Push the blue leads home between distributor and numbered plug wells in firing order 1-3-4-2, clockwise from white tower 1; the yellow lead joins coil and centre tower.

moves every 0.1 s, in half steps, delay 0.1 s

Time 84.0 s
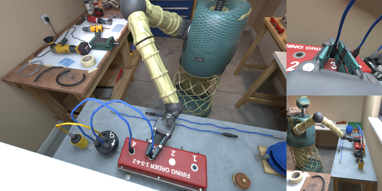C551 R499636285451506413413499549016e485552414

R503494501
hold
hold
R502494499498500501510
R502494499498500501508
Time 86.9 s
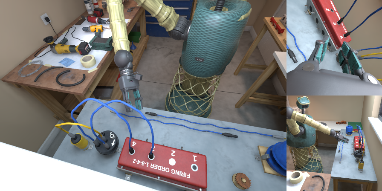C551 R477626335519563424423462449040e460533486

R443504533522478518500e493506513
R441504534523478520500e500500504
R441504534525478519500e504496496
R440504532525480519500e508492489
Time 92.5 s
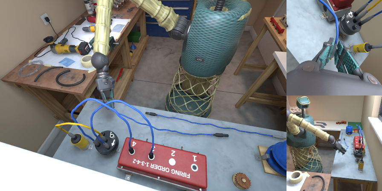C551 R444639347509573432413473459013e457537488

R497464477470518488500
R496460466469516487500
R495466462468514485500
R493476459466512486500
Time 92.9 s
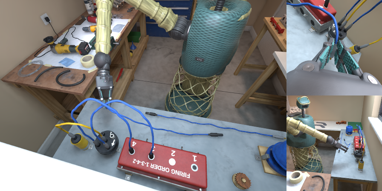C551 R443631341505555417406474477013e451544496

R495484458466510486500
R495488455468510485500
R497492459470508486500
R500494464470506486500e453614504
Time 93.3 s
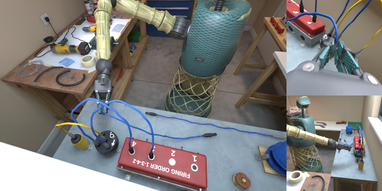C551 R442628332503534406402481490013e440563498

R501498466472504485500e459612498
R501500466475504486500
R500500469478504487500
R503502465478502487500e478596479
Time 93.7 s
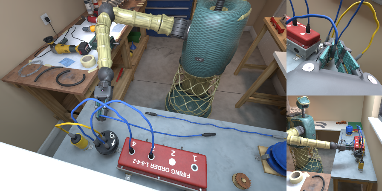C551 R442628324502516401401490497013e432584497

R501502457475502486500e484588468
R502504454480502488500e489574465
R503504458e495546464
R504502473e499520476
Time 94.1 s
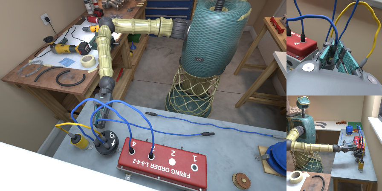C551 R441629315501502400400499499013e428601491

R504500487e501504484
Re500502496
hold
hold
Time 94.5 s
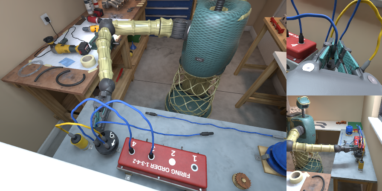C551 R441629313501502400400499499013e428604488

R503500501
hold
R500504500
R497516499497500499500
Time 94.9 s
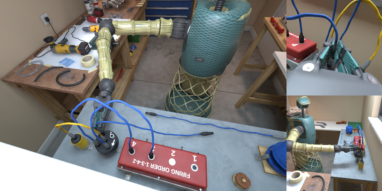C551 R442629313501502400400499499013e428604488

R496522500
R497518499e498518501
R502510499e499510498
R504512498e500506496
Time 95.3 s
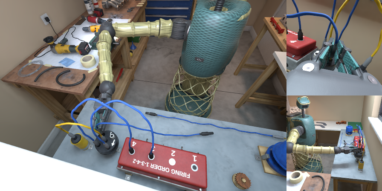C551 R441633313501500400400499499013e428608488

R502516499e500506496
R502522499502500499500
R501524497504500498500
R501530497
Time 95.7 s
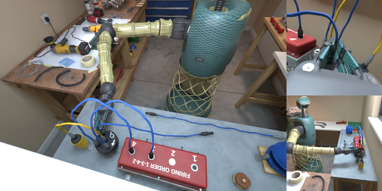C551 R441635313501500400400499499013e428609488

R501530497505500497500
R501530497
R501522497504498500500
R502508499503498501500
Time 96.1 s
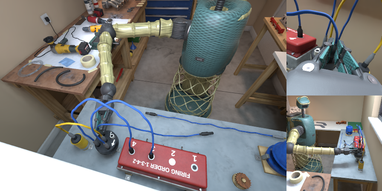C551 R441636313500500400400500500013e428610487

R502500499500498500500
hold
R502498499
hold
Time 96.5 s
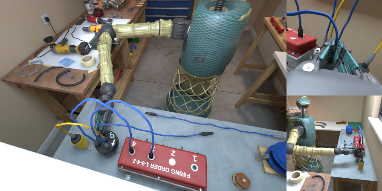C551 R441636313501500400400500499013e428611488

hold
R502498499500500500510
R502498499500500500507
hold
hold
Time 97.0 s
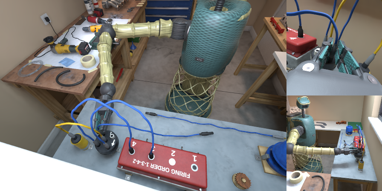C551 R441636313501500400400500499020e428611488

R501500511
R501498533
R507488559500502500500
R520474580504504498500
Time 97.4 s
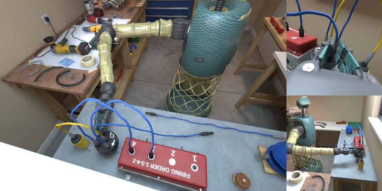C551 R441636316501500400400500499020e427611491

R535464588504504496500e504460583
R548456586506506495500e506466584
R555460573509508491520e508468565
R563470549512510489500e510452533
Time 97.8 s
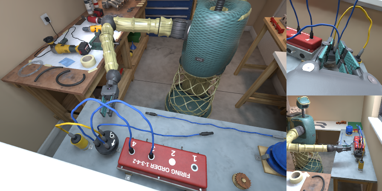C551 R447629334497503400400502503020e428603508

R568482528516512487500e512438501
R575490511519516484500e515418472
R580494500521520480500e520406445
R585500491525522478500
